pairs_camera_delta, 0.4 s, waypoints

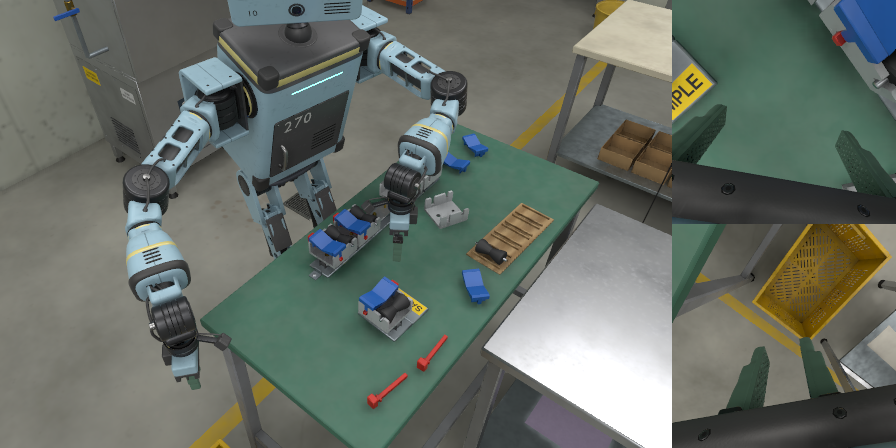R -307 331 1216, 2 72 69, 19 68 -71, 32. L 164 44 1493, 2 72 69, 10 -69 71, 110. Base. Camera 1150, -3 -72 -69

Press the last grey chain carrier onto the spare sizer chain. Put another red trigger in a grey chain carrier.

R: position x=+0 y=+0 z=+0 | L: position x=+0 y=+0 z=+0 rotation rx=-0.1 ry=+0.0 rz=-0.1 | base forward=+0 left=+0 turn_left=+0.9
